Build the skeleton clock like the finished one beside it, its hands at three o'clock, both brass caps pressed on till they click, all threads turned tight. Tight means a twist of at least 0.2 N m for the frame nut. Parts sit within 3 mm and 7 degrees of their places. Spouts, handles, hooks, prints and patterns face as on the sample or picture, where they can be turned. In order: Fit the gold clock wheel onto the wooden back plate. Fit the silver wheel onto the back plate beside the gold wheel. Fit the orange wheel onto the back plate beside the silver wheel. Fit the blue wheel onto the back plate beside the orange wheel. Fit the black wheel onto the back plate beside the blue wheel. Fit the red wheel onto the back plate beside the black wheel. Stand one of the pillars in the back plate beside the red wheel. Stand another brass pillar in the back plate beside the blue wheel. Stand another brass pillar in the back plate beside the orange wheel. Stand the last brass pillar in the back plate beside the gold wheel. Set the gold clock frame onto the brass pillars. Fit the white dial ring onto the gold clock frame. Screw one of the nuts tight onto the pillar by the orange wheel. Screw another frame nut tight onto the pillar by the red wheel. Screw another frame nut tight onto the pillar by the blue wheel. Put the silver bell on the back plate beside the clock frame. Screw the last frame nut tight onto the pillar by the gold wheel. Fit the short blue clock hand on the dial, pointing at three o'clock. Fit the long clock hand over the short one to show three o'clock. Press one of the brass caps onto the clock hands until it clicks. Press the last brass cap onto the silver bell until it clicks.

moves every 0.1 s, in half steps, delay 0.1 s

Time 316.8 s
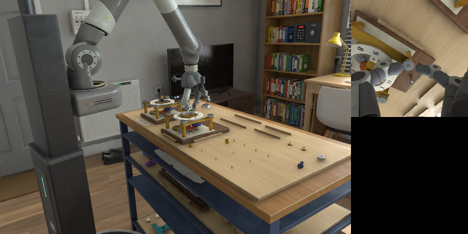C517 R517586569500600500550499587025t500475658i530625657m500523660r470622660e465439537

R500500500498500501500t500506500
Rm500495500
Rt500499500m500495500
R501502502500502500500m500496500
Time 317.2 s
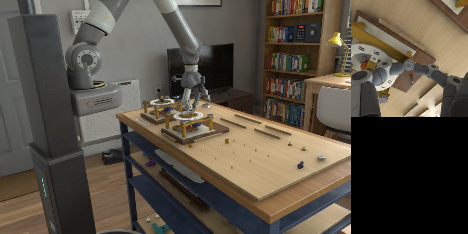C517 R517586569500600500550500587018t500477658i530625657m500519660r470624657e465439537

Rt500505497i500497503m500491496r500498502
R499502498500506500500t500513493i500493506m500483490r500493506
R499500498500518500500t500518490m500476484
R499500498500530500500i500493506r500492506
